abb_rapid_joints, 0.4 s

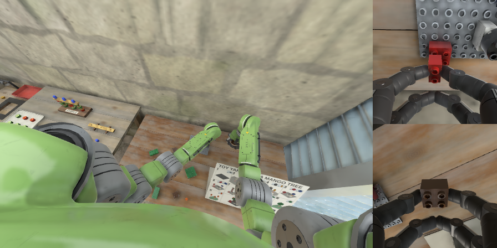R joints 0 -16 63 49 141 117 -105, 489 -197 135, 0 0 -100, -40 -92 0, 25, tips 18 -20 146, 18 21 146, -18 6 141, -18 -4 140. L joints -32 4 34 47 9 -78 -33, 547 -36 64, 37 1 -93, 1 100 1, 9, tips 18 12 145, 18 -13 145, -18 -5 143, -18 5 143. Torso joints 781. Base. Camera 100 17 894, 51 14 -85, 25 -97 0
T_ROB_R: MoveAbsJ [-0.1,-16.3,62.6,48.9,141.1,116.7,-105.4], vmax, fine, tool0;
T_ROB_R: g_MoveTo 24.8;
T_ROB_R: Set_thumb [18.4,-20.0,145.7];
T_ROB_R: Set_index [18.4,20.7,145.9];
T_ROB_R: Set_middle [-18.4,6.3,140.8];
T_ROB_R: Set_ring [-18.4,-3.8,140.3];
T_ROB_L: MoveAbsJ [-32.3,3.5,33.5,46.8,9.2,-77.9,-33.3], vmax, fine, tool0;
T_ROB_L: g_MoveTo 8.9;
T_ROB_L: Set_thumb [18.4,11.9,145.4];
T_ROB_L: Set_index [18.4,-13.0,145.5];
T_ROB_L: Set_middle [-18.4,-4.9,142.8];
T_ROB_L: Set_ring [-18.4,4.8,142.8];
Set_torso [781.4];
Set_base [0.0,0.0,0.0];

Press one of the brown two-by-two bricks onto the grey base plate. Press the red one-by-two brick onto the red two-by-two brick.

T_ROB_R: g_MoveTo 10.3;
T_ROB_R: Set_thumb [18.4,8.2,132.7];
T_ROB_R: Set_index [18.4,-17.7,125.7];
T_ROB_R: Set_middle [-18.4,-13.7,128.3];
T_ROB_R: Set_ring [-18.4,15.4,129.2];
T_ROB_L: MoveAbsJ [-32.5,3.8,32.6,46.3,8.5,-76.6,-33.1], vmax, fine, tool0;
T_ROB_L: g_MoveTo 0.0;
T_ROB_L: Set_thumb [18.3,-12.4,131.9];
T_ROB_L: Set_index [18.4,23.3,123.0];
T_ROB_L: Set_middle [-18.4,22.9,124.5];
T_ROB_L: Set_ring [-18.4,-23.0,124.6];
